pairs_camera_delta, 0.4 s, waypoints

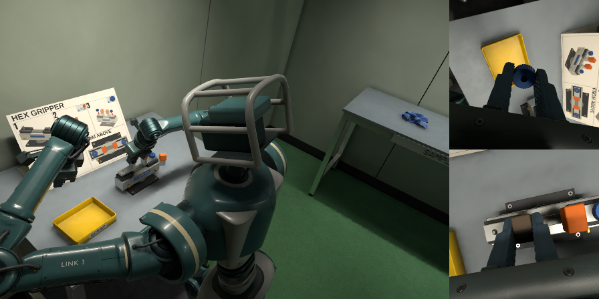R -352 36 1208, -50 50 71, 60 -40 70, 19. L -443 75 836, -49 55 68, -34 -84 43, 25. Base. Camera 916, 16 -80 -58

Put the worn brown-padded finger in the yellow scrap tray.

R: position x=-10 y=-17 z=-48 rotation rx=+0.5 ry=-4.7 rz=-4.5 grip=-9 | L: position x=+0 y=+0 z=+1 rotation rx=+0.1 ry=-0.1 rz=-0.3 grip=-9 | base forward=+0 left=+0 turn_left=+0.0
